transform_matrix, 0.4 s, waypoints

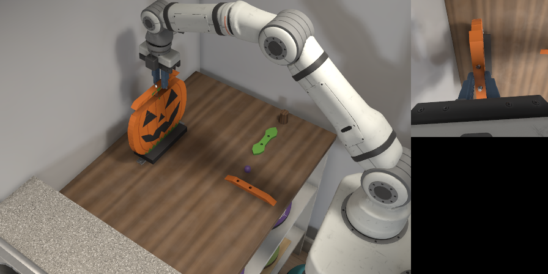R 738 -79 244, 5 -1 -100, -99 11 -5, 19. Base. Camera 106 820 1168, 32 -60 -73, -88 -48 0
matrix: -0.112 -0.993 0.046 0.738 -0.994 0.112 -0.008 -0.079 0.002 -0.047 -0.999 0.244; gripper: 0.019
base: 0.000 0.000 0.000

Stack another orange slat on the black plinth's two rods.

matrix: -0.112 -0.994 -0.009 0.740 -0.994 0.112 0.002 -0.079 -0.001 0.009 -1.000 0.220; gripper: 0.009
